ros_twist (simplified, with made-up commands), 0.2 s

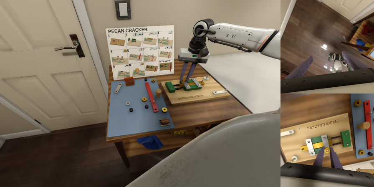R 438 -504 58, -1 1 -100, 65 76 0, 24. L 347 350 190, 1 0 -100, 33 -94 0, 128. Base. Head -29 46. Camera 140 -40 439, 61 -34 -72, -49 -87 0

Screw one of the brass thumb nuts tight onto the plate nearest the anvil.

right_twist: {linear: {x: 0.001, y: 0.003, z: 0.000}, angular: {x: -0.03, y: 0.01, z: -2.04}}
right_gripper: {position: 0.010}
left_twist: {linear: {x: 0.000, y: 0.000, z: 0.000}, angular: {x: 0.00, y: 0.00, z: 0.00}}
left_gripper: {position: 0.128}
cmd_vel: {linear: {x: 0.000, y: 0.000}, angular: {z: 0.00}}
head: {pan: 0.00, tilt: 0.00}
